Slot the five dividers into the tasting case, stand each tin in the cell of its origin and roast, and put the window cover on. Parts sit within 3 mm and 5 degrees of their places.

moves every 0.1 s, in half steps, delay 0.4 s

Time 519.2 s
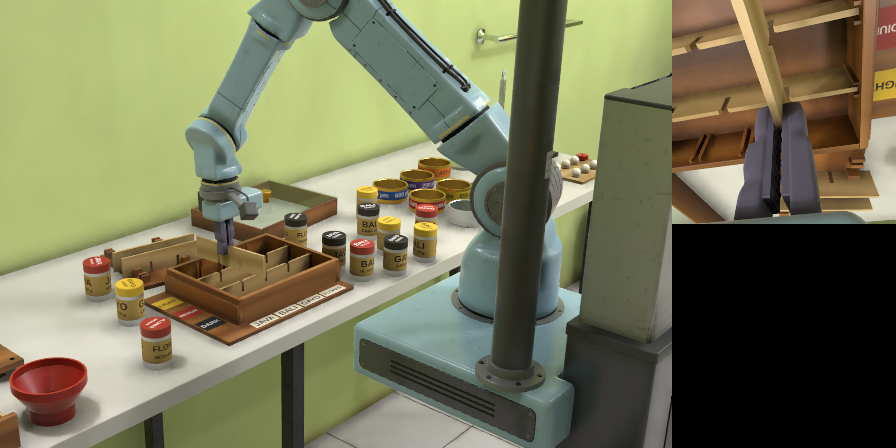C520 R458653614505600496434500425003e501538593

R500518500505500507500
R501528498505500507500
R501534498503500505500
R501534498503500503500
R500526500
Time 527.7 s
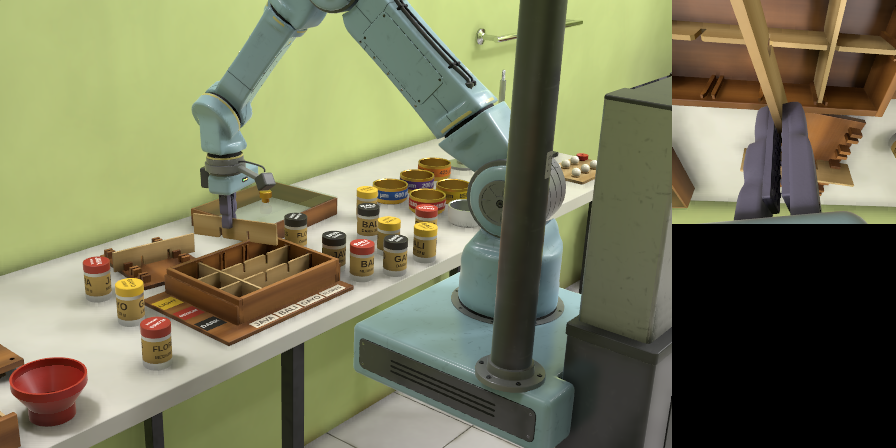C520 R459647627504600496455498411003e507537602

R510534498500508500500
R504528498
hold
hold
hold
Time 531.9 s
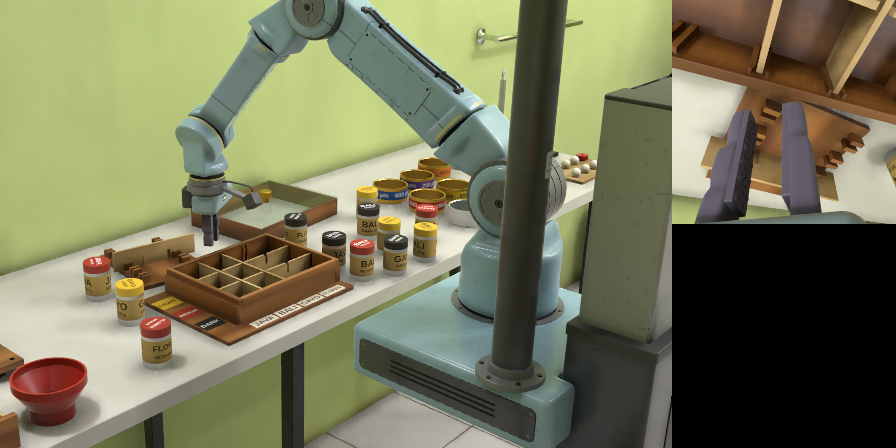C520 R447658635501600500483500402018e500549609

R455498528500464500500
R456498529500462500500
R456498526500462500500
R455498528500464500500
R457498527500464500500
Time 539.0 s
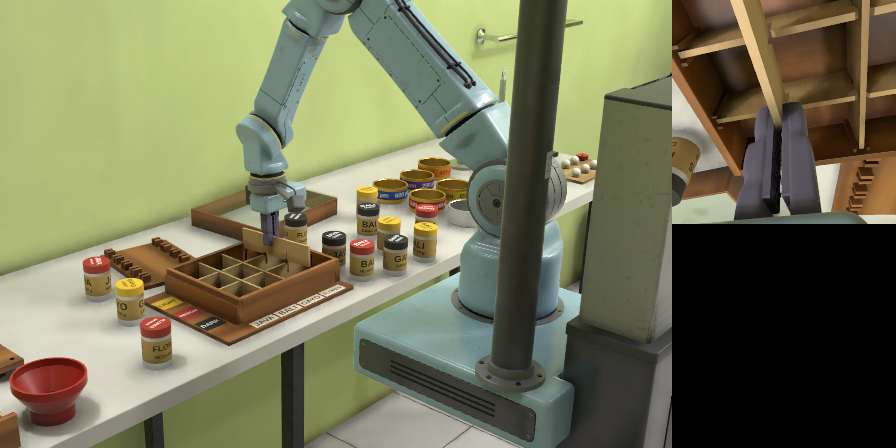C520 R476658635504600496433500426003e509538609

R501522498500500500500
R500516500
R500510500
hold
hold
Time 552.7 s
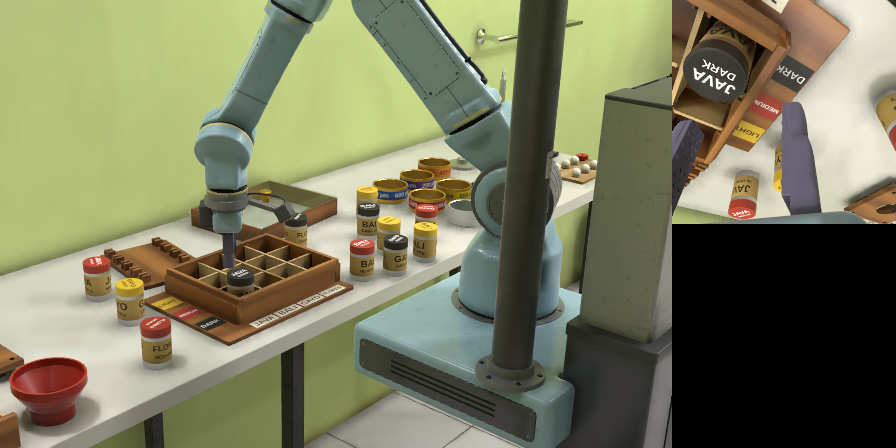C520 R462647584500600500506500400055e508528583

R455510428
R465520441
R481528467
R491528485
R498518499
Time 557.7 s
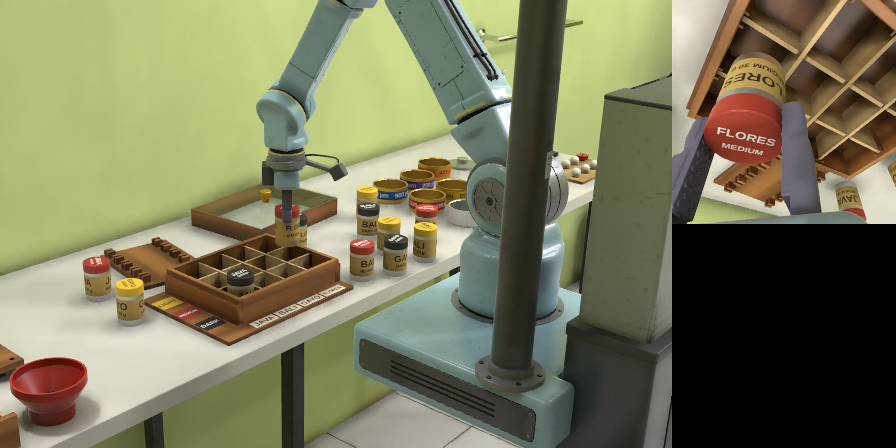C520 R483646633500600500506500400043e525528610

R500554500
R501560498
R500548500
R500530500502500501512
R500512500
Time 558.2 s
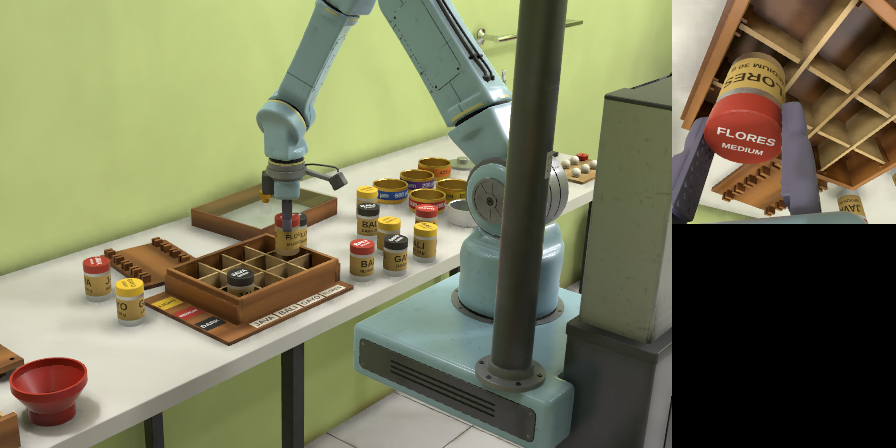C520 R483651633500600500506500400043e523530611

hold
R500500500
R500498500
R500482497
R502462494
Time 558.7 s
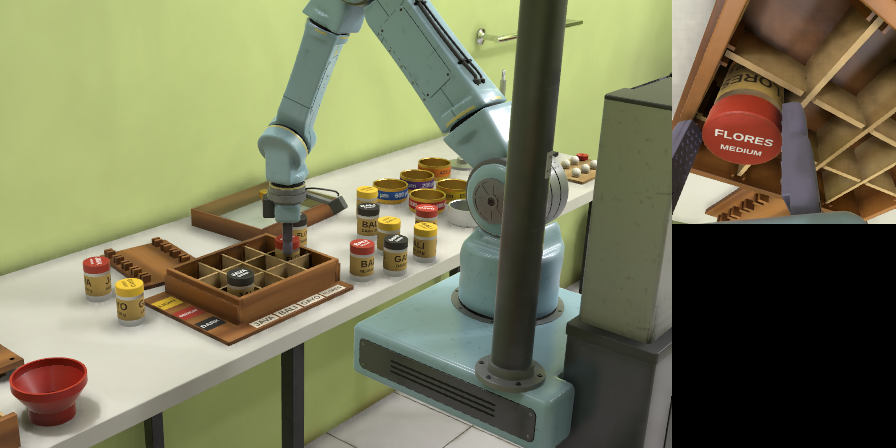C520 R483660633500600500506500400055e517537615

R516442503
R530434517
R556450532
R576476543
R585492550
R588498553
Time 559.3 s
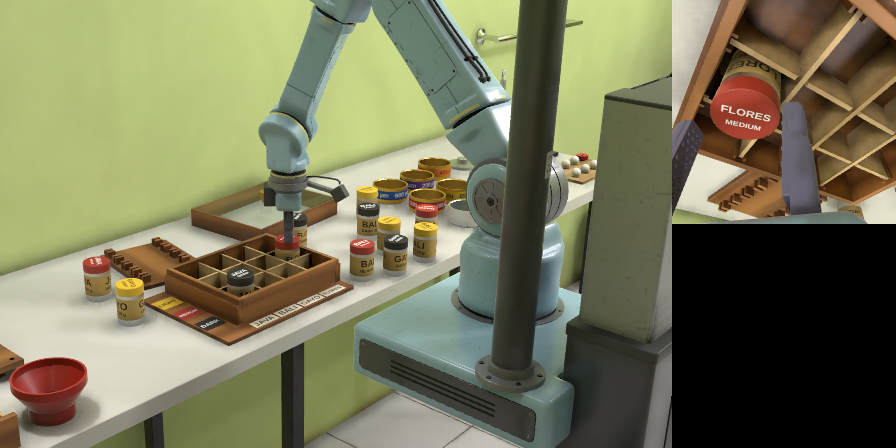C520 R485653633500600500506500400055e522531612

R591500553
R591500553
R591500553
R587502552
R575510545
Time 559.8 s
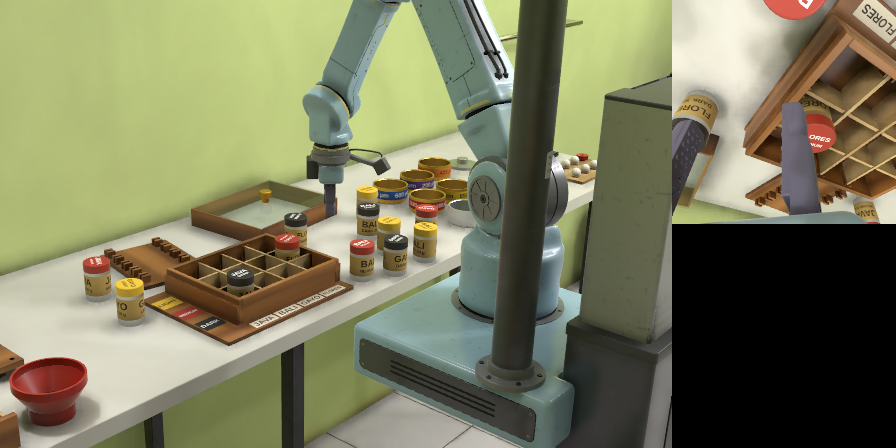C520 R505645645500600500506500400055e538525616

R556518535
R532526521
R514526508
R504518501
hold
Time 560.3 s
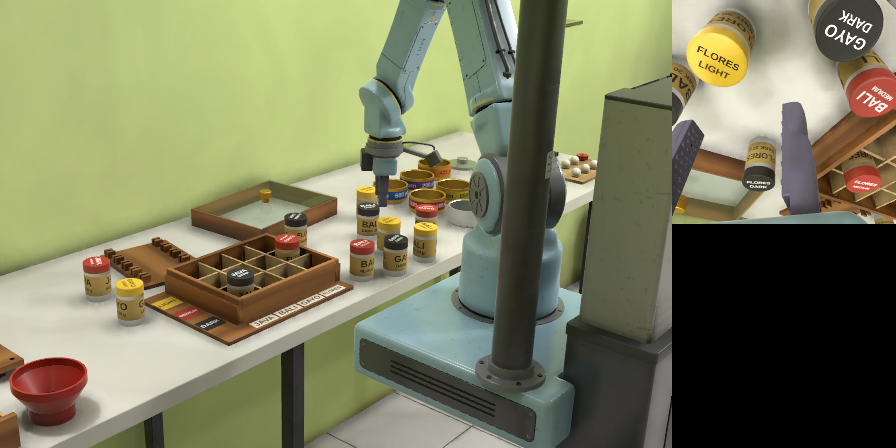C520 R528646659500600500506500400055e554526623

hold
hold
R493512505
R490526510
R490540510
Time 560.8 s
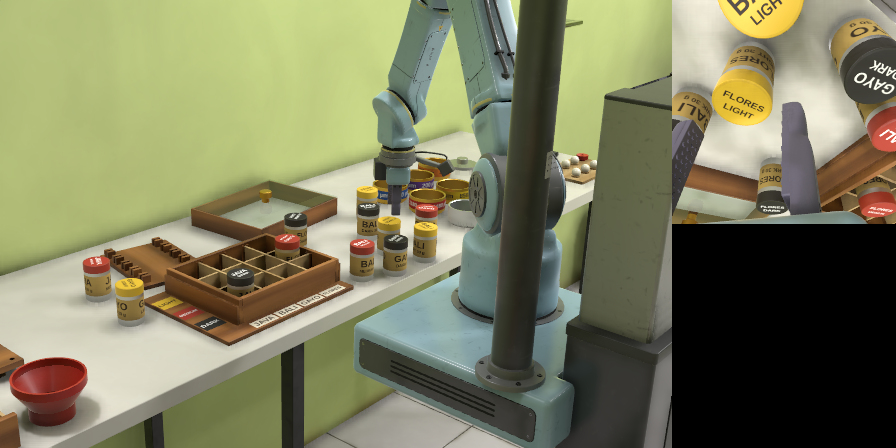C520 R533651662500600500506500400055e555529628

R495544506
R498536506
R499522507
hold
hold
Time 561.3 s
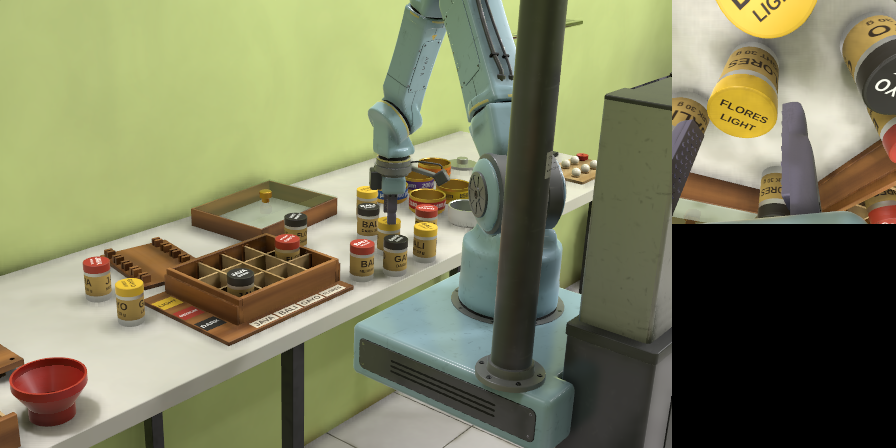C520 R531658663500600500506500400055e552533632

R500500500500500500488
hold
hold
hold
R500496500500500500490
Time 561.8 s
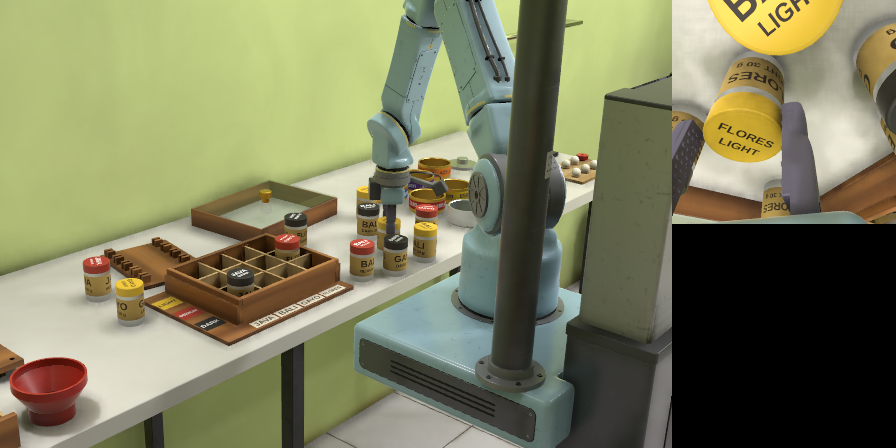C520 R531662664500600500506500400055e551537635

R500478500500500500490
R498454499500500500490
R493428497
R481410492
R458414485
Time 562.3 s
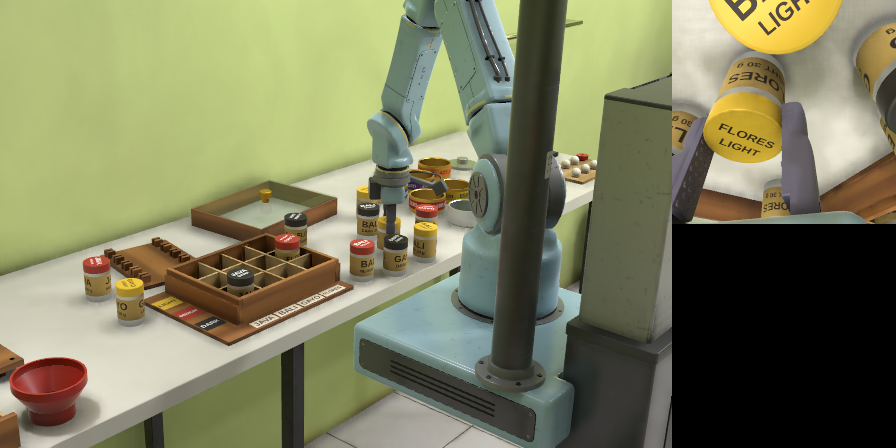C520 R531661664500600500506500400044e551537635

R436430477
R419458470
R410480469
R404492466
R405498465
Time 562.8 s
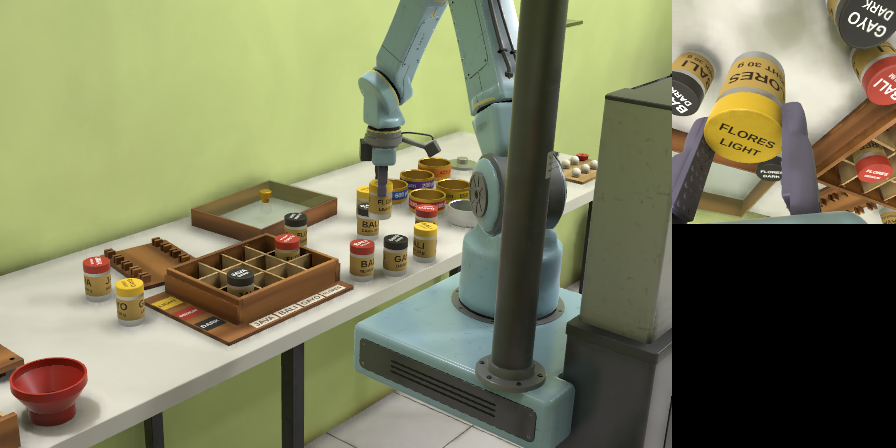C520 R524641662500600501506501400043e554525623

R402500462
R404502464
R405502465
R408506467
R426522474
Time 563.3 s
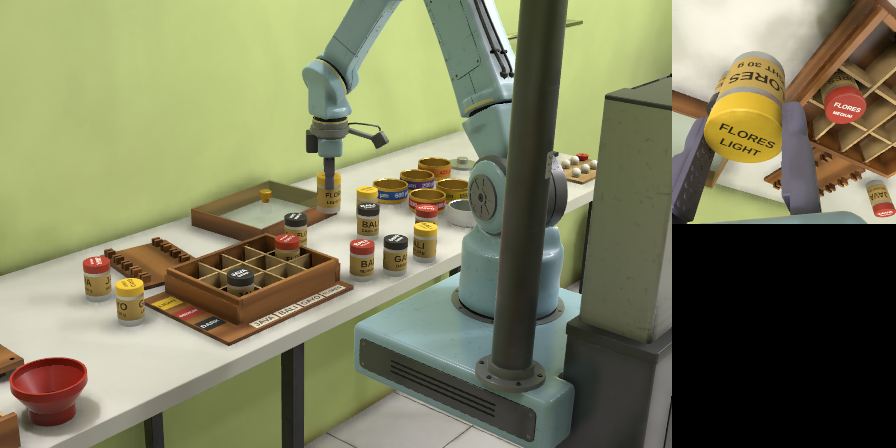C520 R499636652500600500506500400043e542524616

R447538480
R472538490
R490530497
R498518499
hold
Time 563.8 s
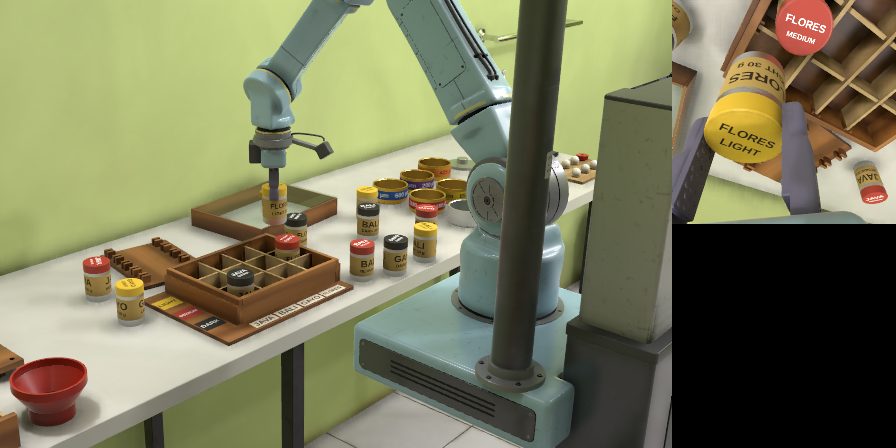C520 R475640643500600500506500400043e527530614

hold
hold
R500516500
R500536500
R500554500
R502558501
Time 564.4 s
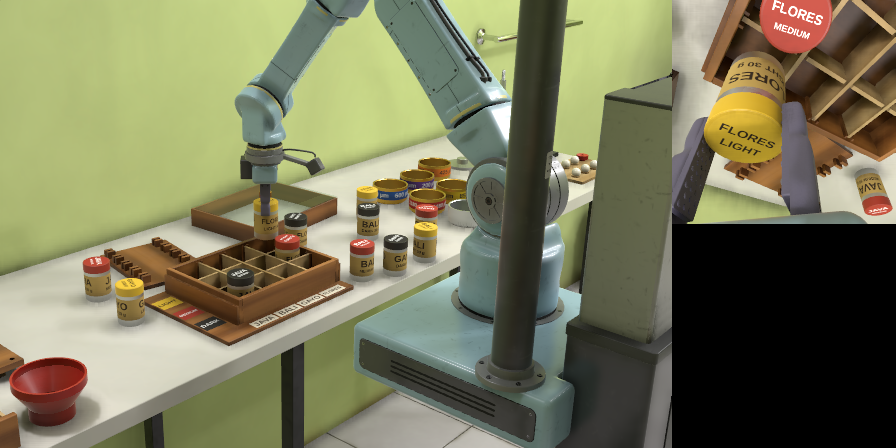C520 R473646642500600500506500400043e521534616

R502548501
R501530498500500500512
R500514497
hold
hold
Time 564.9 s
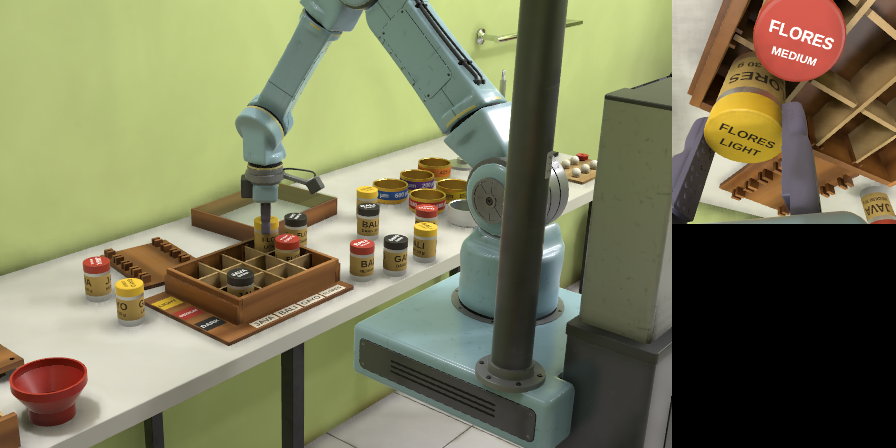C520 R473656642500600500506500400043e517540619

R502496501
R501478498
R504458498
R513442516
R524436540
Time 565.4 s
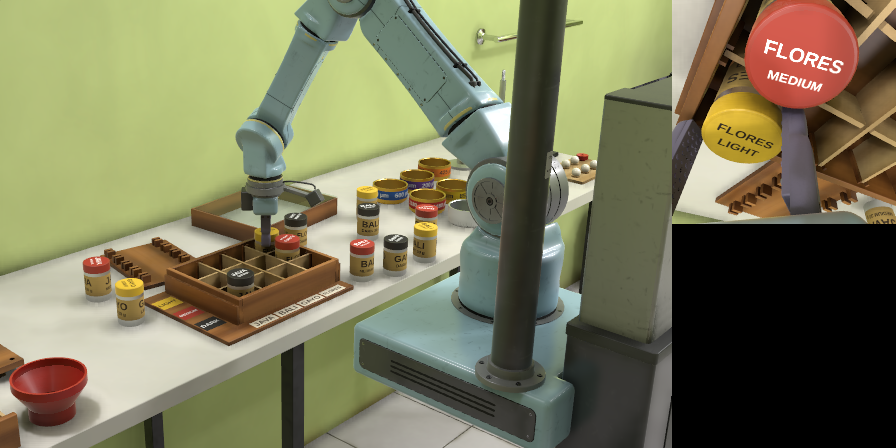C520 R473660642500600500506500400055e515542620

R539454567
R549480583
R549502580
R540514565
R523526539
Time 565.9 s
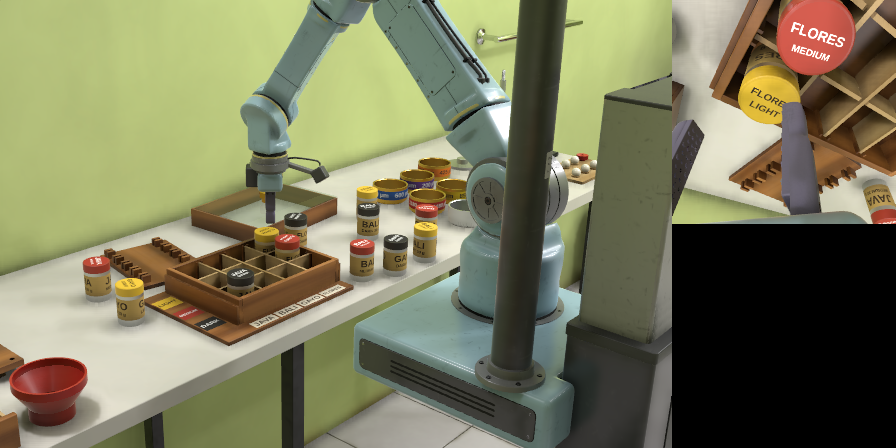C520 R476648646500600500506500400055e522535619

R509530518
R502518504
R500506500
hold
hold
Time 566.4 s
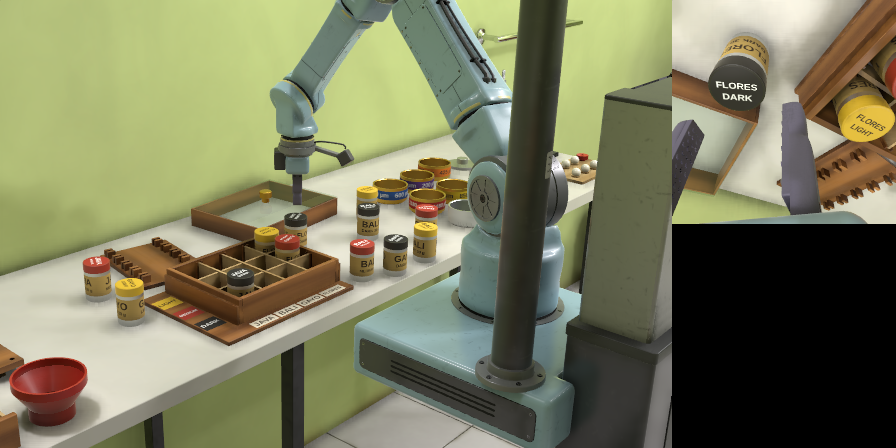C520 R487649664500600500506500400055e530538628

R496514505
R494528511
R494540511
R497542507
R498536506
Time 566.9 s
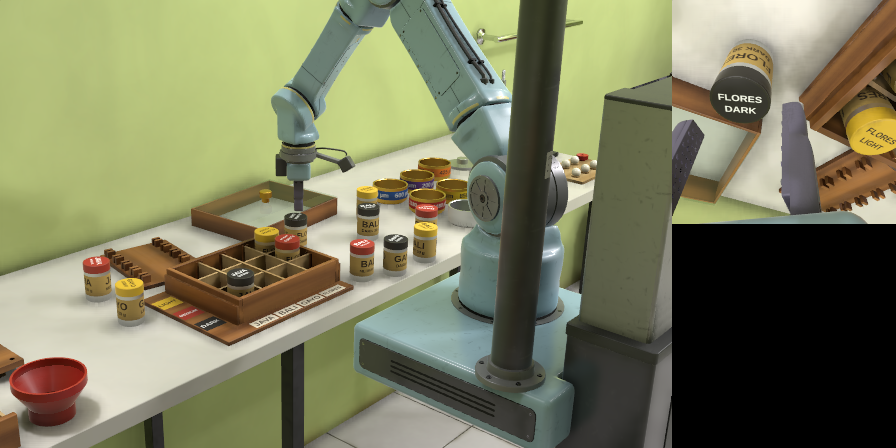C520 R487652665500600500506500400055e530540629

R499522507
R501508506
R500502503
hold
R500500500500500500488
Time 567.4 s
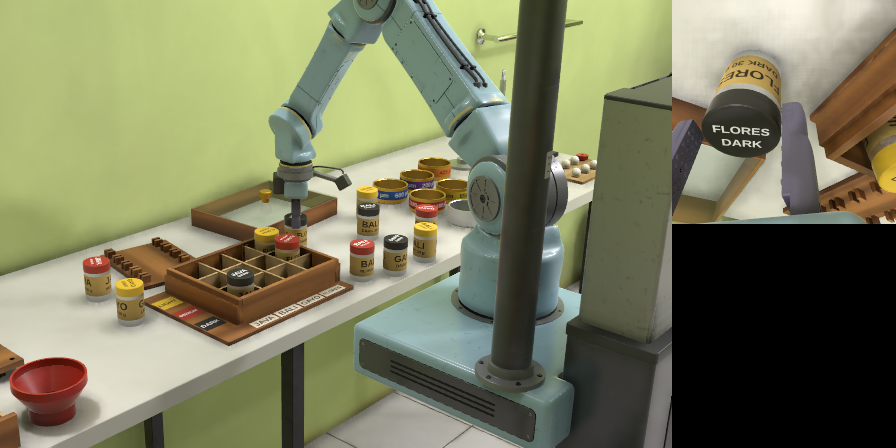C520 R486662667500600500506500400055e526547634

hold
hold
hold
R500496500500500500490
R500480500500500500490
R500458497500500500490
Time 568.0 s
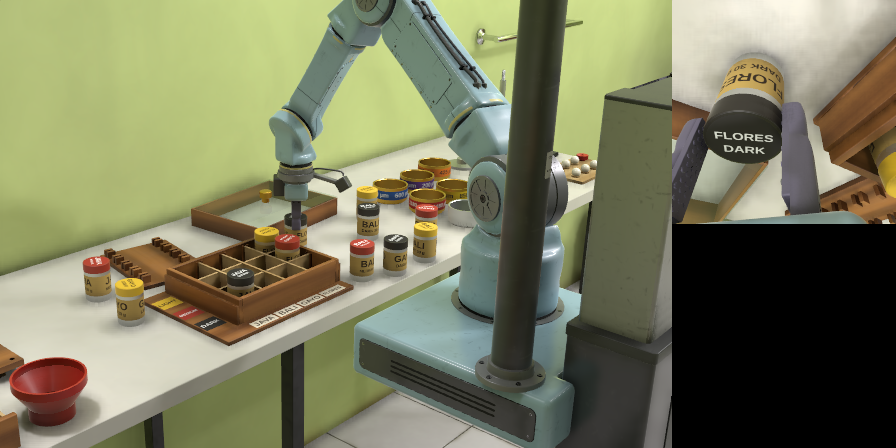C520 R486662668500600500506500400045e526548634

R501430493
R503412487
R505412468
R509424448
R512448428
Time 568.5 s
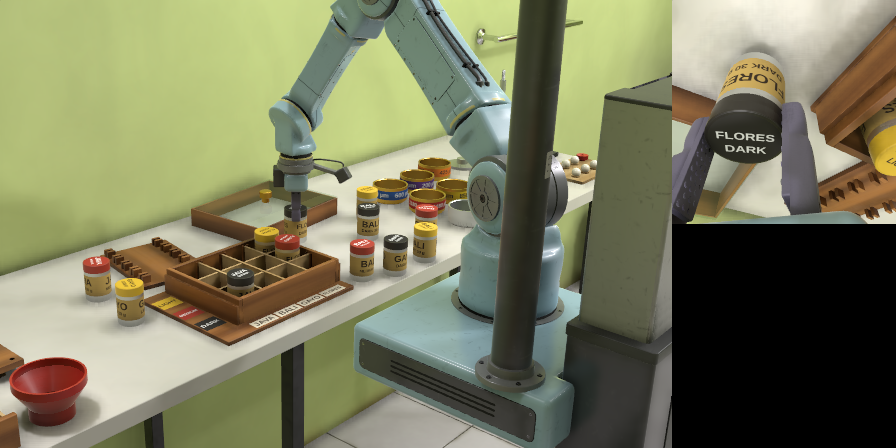C520 R486656667500600500506500400043e527545633

R515470412
R515486404
R515496404
R517504406
R516512410
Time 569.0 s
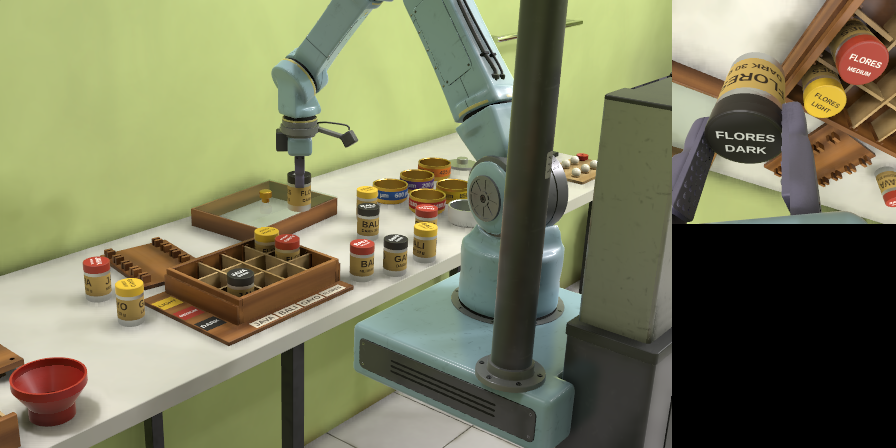C520 R488636654500600500506500400043e534529619

R511530432
R508546455
R503544477
R502530491
R501516498
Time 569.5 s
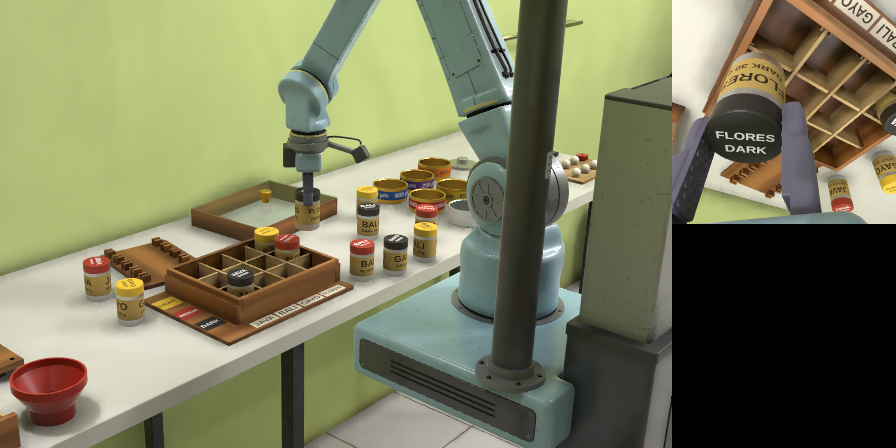C520 R493637628500600500506500400043e536520605

hold
hold
hold
R500516500
R500536500
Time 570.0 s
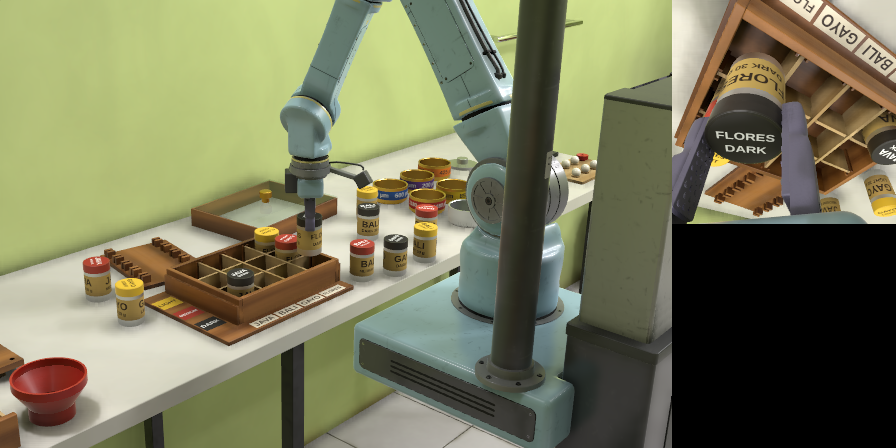C520 R494646624500600500506500400043e530523606

R499554502
R500558500
R500546500
R500530500500500500511
R502514501
hold
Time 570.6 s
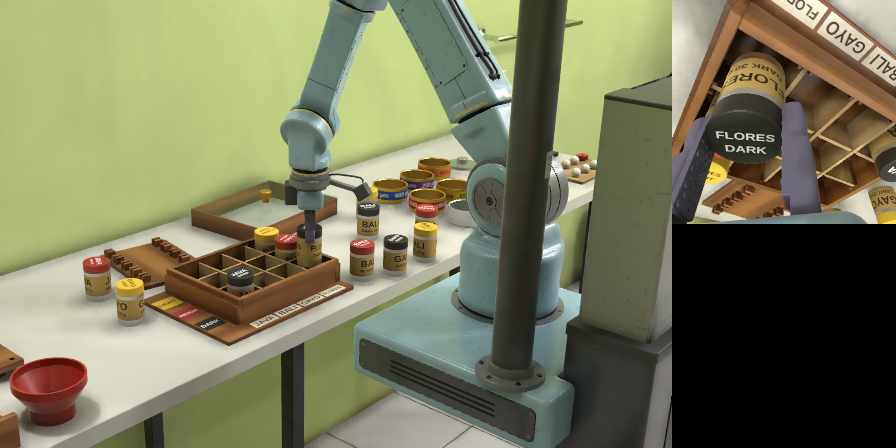C520 R494653624500600500506500400043e525528609

hold
R500496497
R501480496
R504462495
R517444511
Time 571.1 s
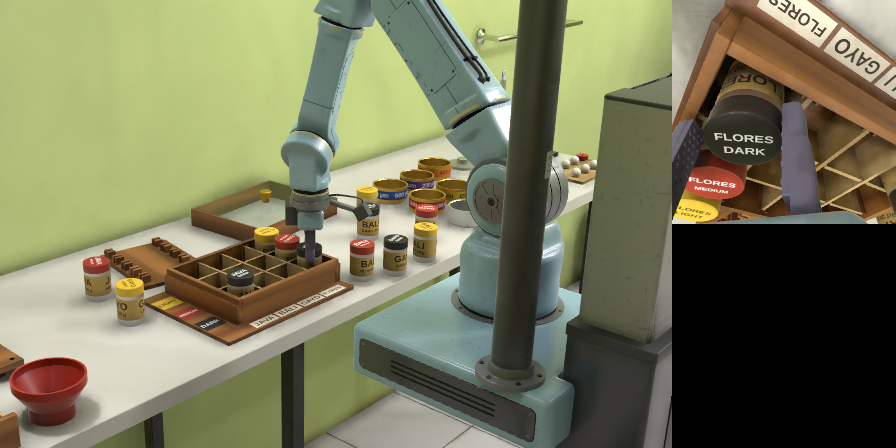C520 R494660624500600500506500400055e520533612

R532434531
R552452550
R567478564
R575492573
R576496574
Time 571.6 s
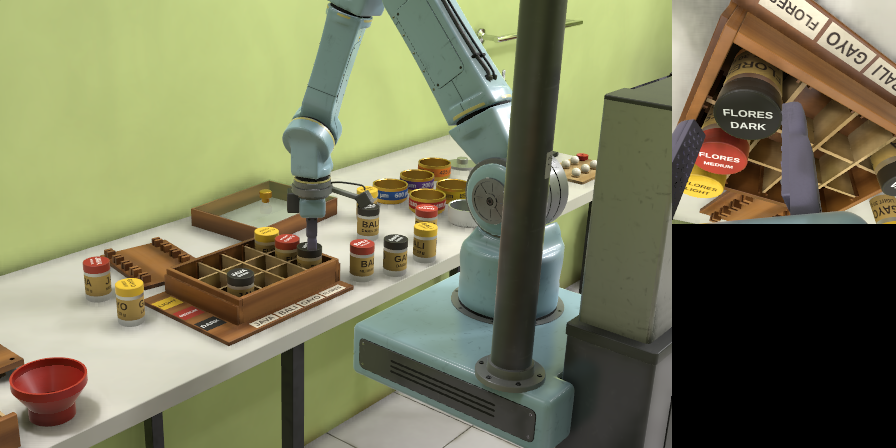C520 R495653624500600500506500400055e526527609

R579500574
R578502573
R576500574
R578500575
R578500575
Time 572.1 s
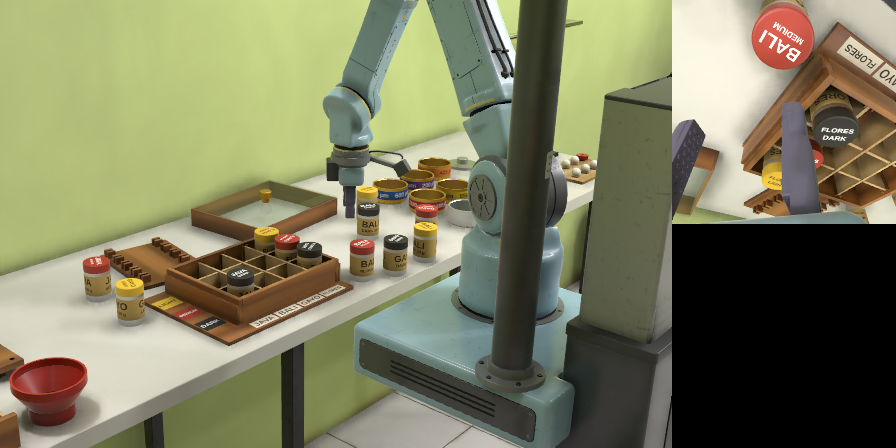C520 R513645642500600500506500400055e544523616

R579500574
R578500573
R573502569
R557508556
R541516541
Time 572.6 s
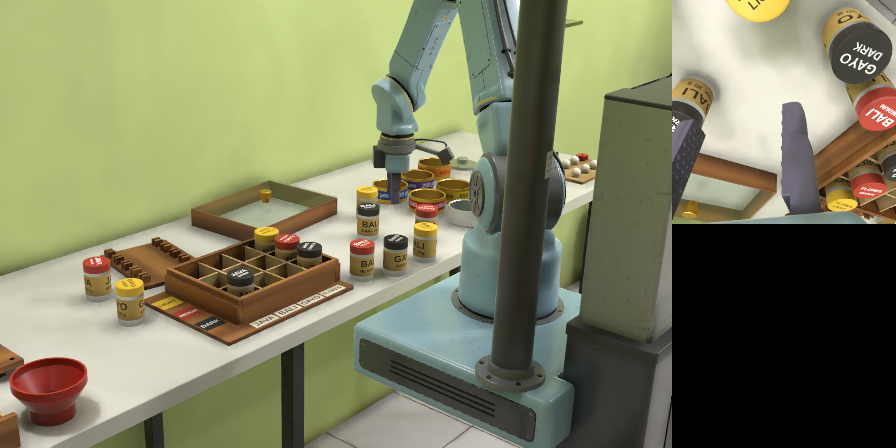C520 R535645663500600500506500400055e560526625

R522526520
R508530506
R499518502
hold
hold
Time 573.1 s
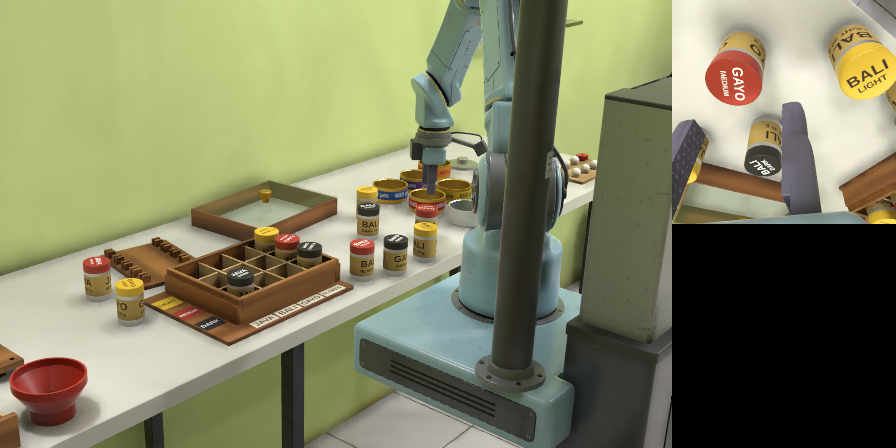C520 R552647680500600500506500400055e572532633

R496514505
R490528510
R490540510
R492544507
R498536506
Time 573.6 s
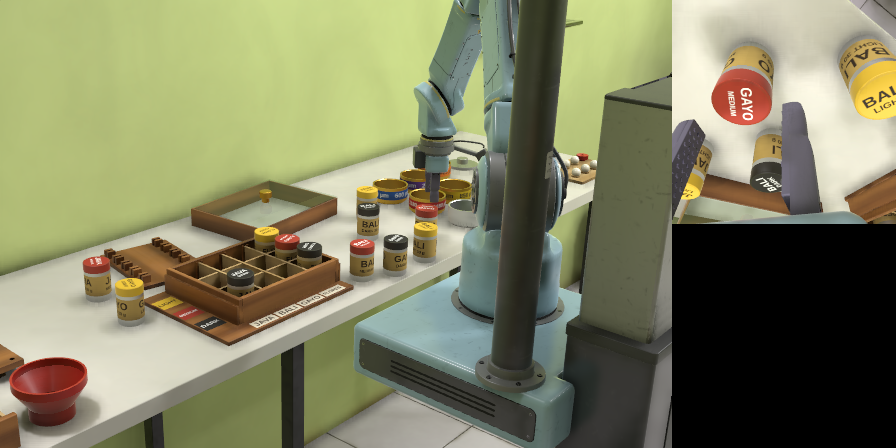C520 R553651681500600500506500400055e571534635

R499522507
hold
R499502502
R500500500502500501489
hold
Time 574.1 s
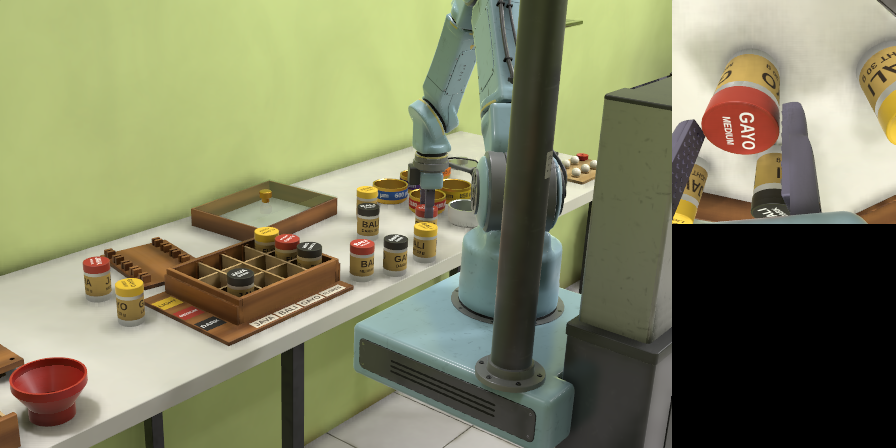C520 R551661683500600500506500400055e569541642

hold
hold
R500496500500500500490
R500476500500500500490
R500450500500500500490
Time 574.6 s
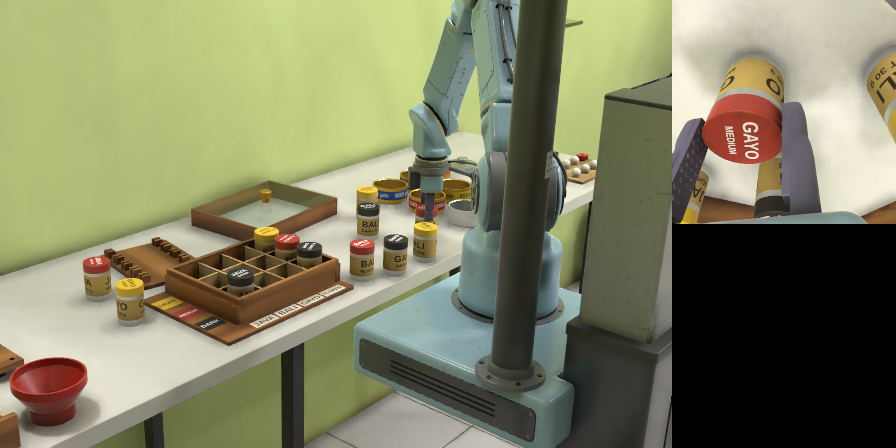C520 R551662683500600500506500400045e569542643

R497422497
R489406491
R470406476
R452422461
R432448448
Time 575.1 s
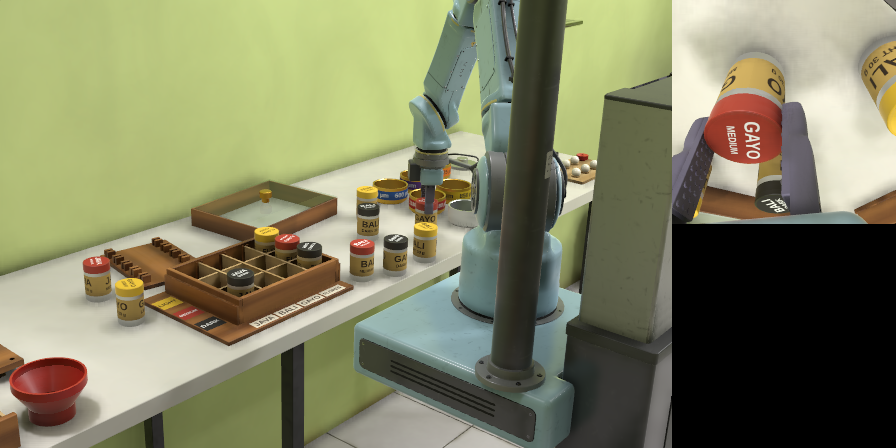C520 R551657683500600500506500400044e570539640

R421472442
R415490437
R415498434
R416500435
R416500435
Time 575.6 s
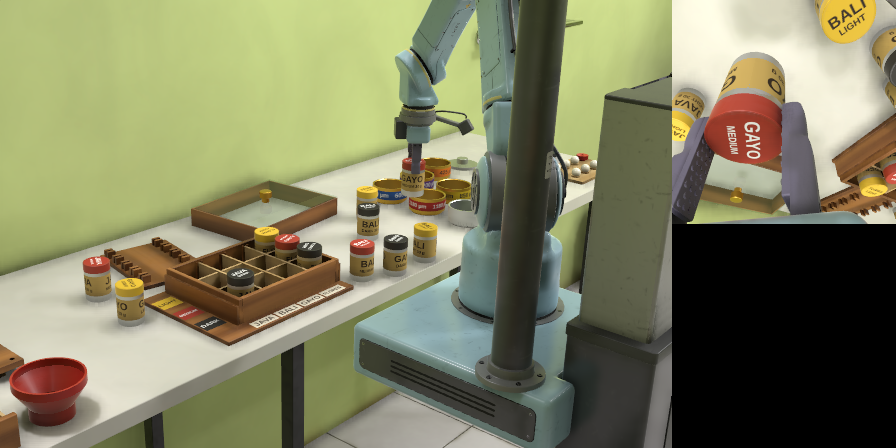C520 R541635675500600501506501400043e566525624

R416500435
R415500437
R416500435
R415500434
R416500435
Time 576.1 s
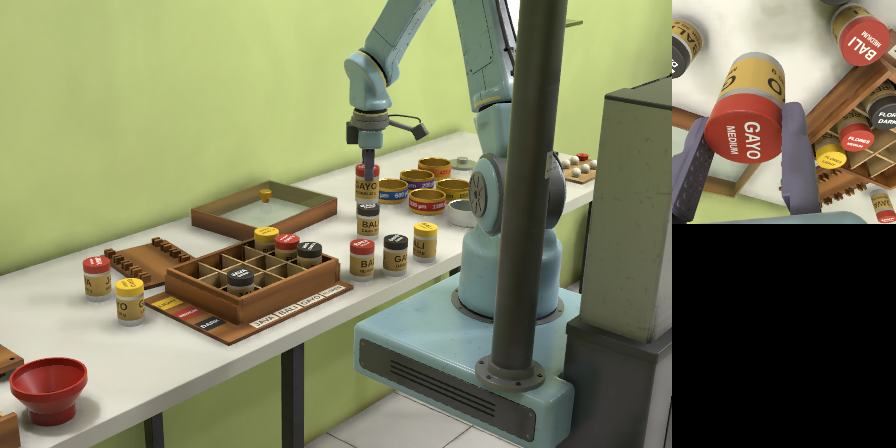C520 R517634657500600500506500400043e554521616

R416500435
R415504434
R418512439
R435534450
R455552466
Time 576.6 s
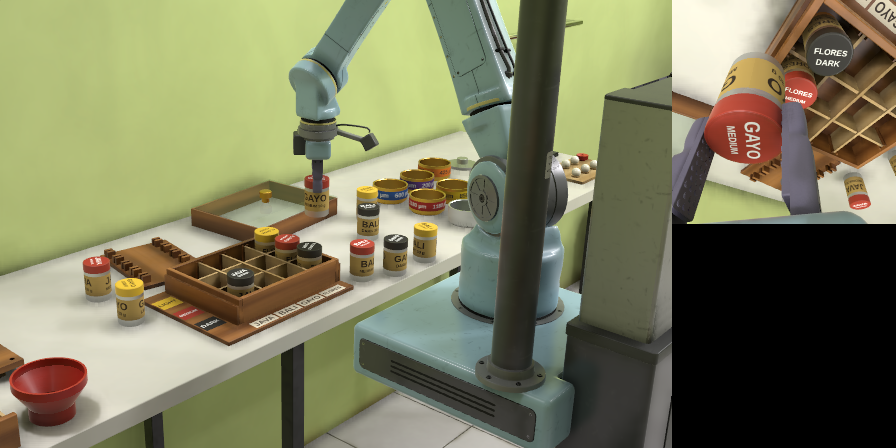C520 R494634639500600500506500400043e540521609

R477550484
R492538494
R501518498
hold
hold
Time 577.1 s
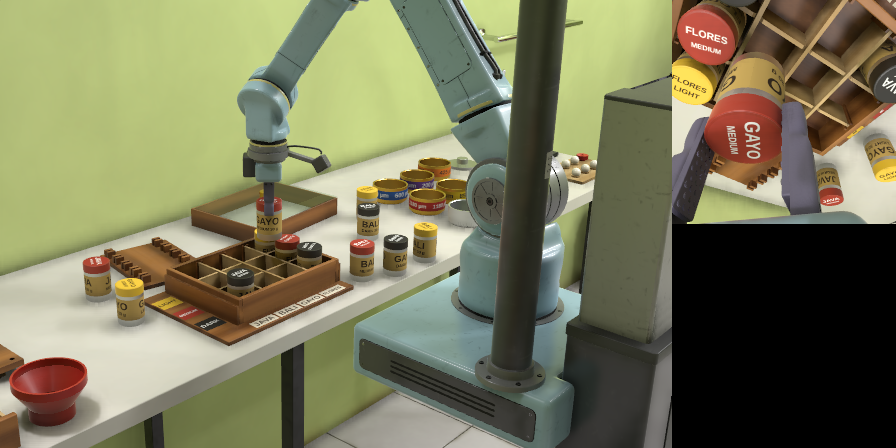C520 R475641624500600500506500400043e525526606

hold
hold
R500518500
R500538500
R500554500
R500558500
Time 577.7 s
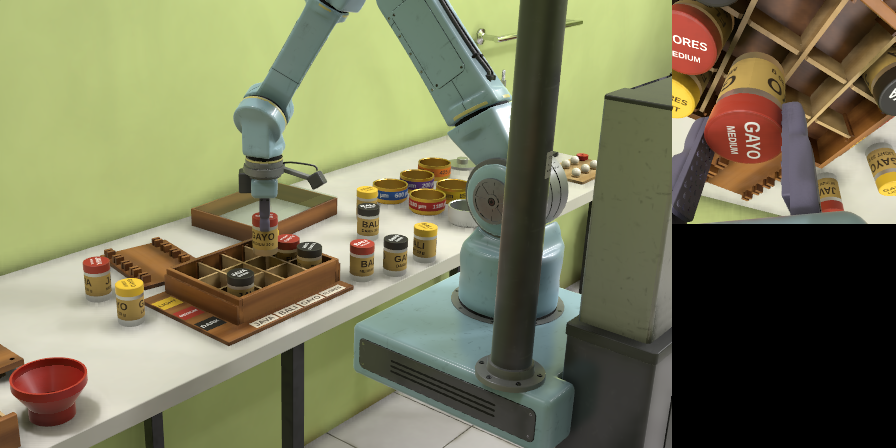C520 R474646623500600500506500400043e521529608

R500546500
R500530500500500500511
hold
R502504501
hold
